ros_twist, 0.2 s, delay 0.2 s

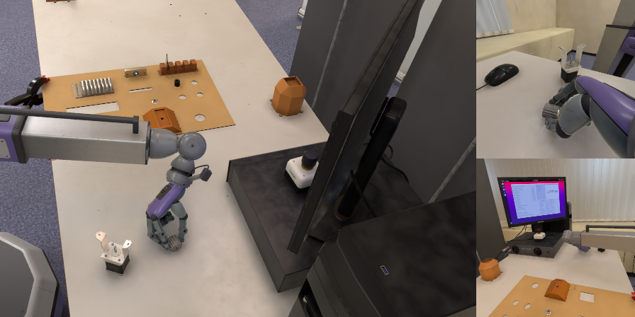R 233 -681 21, -33 -49 -81, -83 56 0, 23, tips 14 26 122, 24 64 123, 7 65 123, -8 29 71, -16 30 62. Camera -255 -962 921, 66 21 -73, 41 -90 11

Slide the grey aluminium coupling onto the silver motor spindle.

twist: {linear: {x: -0.001, y: -0.001, z: 0.045}, angular: {x: 0.22, y: -0.11, z: 0.29}}
gripper: {position: 0.009}
thumb: {thumb_x: 0.000, thumb_y: 0.000, thumb_z: 0.000}
index: {index_x: 0.000, index_y: 0.000, index_z: 0.000}
middle: {middle_x: 0.000, middle_y: 0.000, middle_z: 0.000}
ring: {ring_x: 0.001, ring_y: -0.005, ring_z: -0.015}
little: {little_x: -0.001, little_y: 0.005, little_z: -0.003}
